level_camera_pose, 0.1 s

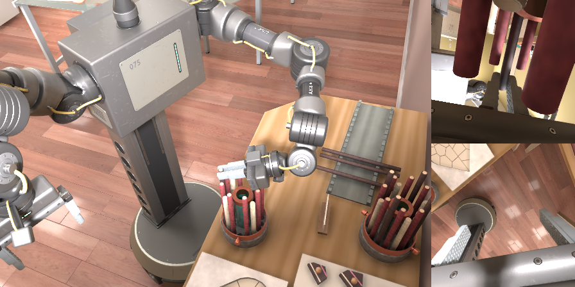R -358 565 323, 0 100 0, -70 0 -71, 110. L -56 752 600, -97 24 7, -8 0 -100, 13. Base. Camera 1813, -7 73 68, 100 10 0
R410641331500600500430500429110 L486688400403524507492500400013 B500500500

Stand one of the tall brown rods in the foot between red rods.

R411641331 L486688400403524508492501400028
